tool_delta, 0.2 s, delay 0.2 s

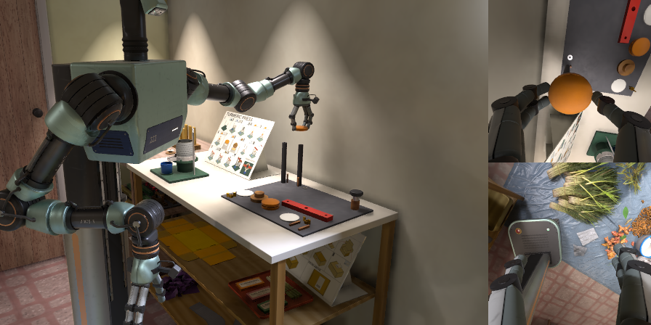R -221 601 845, -1 100 -6, -24 -6 -97, 126, tips 0 -75 146, 12 74 147, -12 74 147. L 244 325 1766, -1 100 0, -73 -1 -68, 62, tips 0 42 145, 12 -37 146, -12 -37 146. Base. Camera 1426, 0 27 96, 100 -1 0

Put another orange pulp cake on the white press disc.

R501500500t500500500i500500500m500500500 L501499500500500500485t500494500i500504499m500505499 B481497544
